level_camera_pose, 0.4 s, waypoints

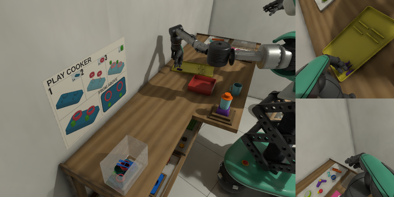R 799 343 1438, -75 64 14, 10 -10 99, 96, tips 15 -12 123, 21 106 124, 4 106 125, -13 107 122, -28 104 102. L 181 593 1150, -15 92 -35, -40 -39 -83, 60, tips 15 -10 124, 23 -84 125, 6 -84 125, -10 -40 66, -21 -39 60. Base. Camera 650, 0 60 80, 100 0 0
R700586610425564514510490599096t500500500i500500500m500500500r500500500l500500500 L545648538485592465460461417060t500500500i500500500m500500500r500500500l500500500 B500500500

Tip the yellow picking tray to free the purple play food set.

L545650538485592465460462417060l500500499
